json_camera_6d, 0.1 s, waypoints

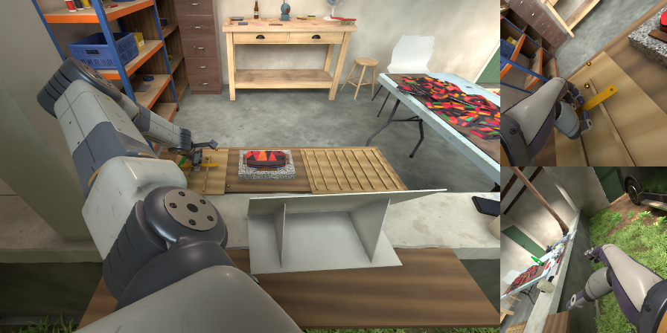R 540 355 104, 30 -38 88, 95 22 -23, 96, tips 15 -12 123, 21 106 124, 4 106 125, -13 107 122, -28 104 102. L -208 -2 917, 0 75 66, 1 66 -75, 5, tips 19 -31 107, 19 -60 109, 6 -43 65, -9 -41 57, -21 -40 52. Base. Head 62 41. Camera 618, 0 -75 -66
{"right": {"position": [0.540, 0.355, 0.104], "rotation": [0.104, -0.900, -0.422, 0.948, 0.218, -0.233], "gripper": 0.096, "thumb": [0.015, -0.012, 0.123], "index": [0.021, 0.106, 0.124], "middle": [0.004, 0.106, 0.125], "ring": [-0.013, 0.107, 0.122], "little": [-0.028, 0.104, 0.102]}, "left": {"position": [-0.208, -0.002, 0.917], "rotation": [1.000, -0.003, 0.004, 0.005, 0.660, -0.751], "gripper": 0.005, "thumb": [0.019, -0.031, 0.107], "index": [0.019, -0.060, 0.109], "middle": [0.006, -0.043, 0.065], "ring": [-0.009, -0.041, 0.057], "little": [-0.021, -0.040, 0.052]}, "base": [0.000, 0.000, 0.000], "head": [1.090, 0.722]}

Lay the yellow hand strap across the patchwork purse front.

{"right": {"position": [0.540, 0.354, 0.104], "rotation": [0.104, -0.901, -0.422, 0.948, 0.218, -0.233], "gripper": 0.096, "thumb": [0.015, -0.012, 0.123], "index": [0.021, 0.106, 0.124], "middle": [0.004, 0.106, 0.125], "ring": [-0.013, 0.107, 0.122], "little": [-0.028, 0.104, 0.102]}, "left": {"position": [-0.208, -0.002, 0.918], "rotation": [1.000, -0.007, 0.009, 0.011, 0.666, -0.746], "gripper": 0.000, "thumb": [0.018, -0.034, 0.104], "index": [0.020, -0.053, 0.105], "middle": [0.006, -0.044, 0.063], "ring": [-0.009, -0.041, 0.057], "little": [-0.021, -0.040, 0.052]}, "base": [0.000, 0.000, 0.000], "head": [1.087, 0.722]}
